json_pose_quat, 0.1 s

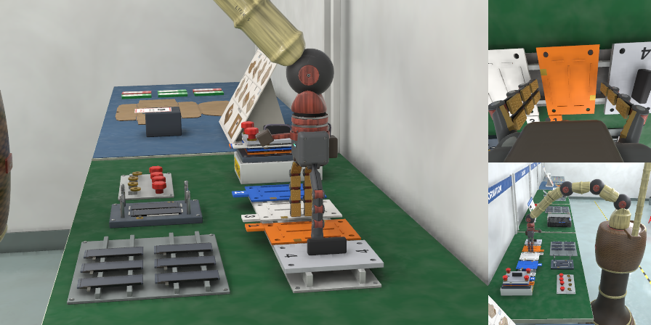R 751 -185 837, -1 1 -100, -1 -100 -1, 128. Base. Camera 469 -1563 1277, 12 97 -22, 99 -12 -2
{"arm": {"position": [0.751, -0.185, 0.837], "rotation": [0.003, -1.000, 0.006, 0.004], "gripper": 0.128}, "base": [0.000, 0.000, 0.000]}

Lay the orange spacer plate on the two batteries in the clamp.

{"arm": {"position": [0.751, -0.185, 0.832], "rotation": [0.002, -1.000, 0.006, 0.004]}}
